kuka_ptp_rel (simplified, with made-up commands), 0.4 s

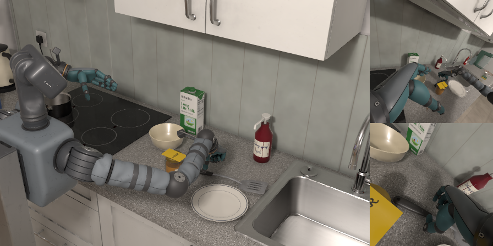R joints 58 48 -51 73 64 -59 8, 582 -276 36, -1 6 -100, 98 18 0, 25, tips 16 19 106, 16 75 107, 6 44 75, -10 40 66, -21 39 59. L joints 50 43 -6 123 -91 81 -116, 395 76 326, -10 -83 -54, -97 19 -11, 96, tips 15 12 123, 21 -106 124, 4 -106 125, -13 -107 122, -28 -104 102. Torso joints 771. Camera -633 -1029 1042, 71 50 -50, 58 -81 1

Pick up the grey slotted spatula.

R: PTP_REL {A1 -1.86, A2 2.42, A3 0.80, A4 3.38, A5 1.60, A6 0.52, A7 -0.79}
R: GRIP(24.9)
L: PTP_REL {A1 0.02, A2 -0.02, A3 -0.04, A4 -0.06, A5 -0.03, A6 -0.01, A7 -0.03}
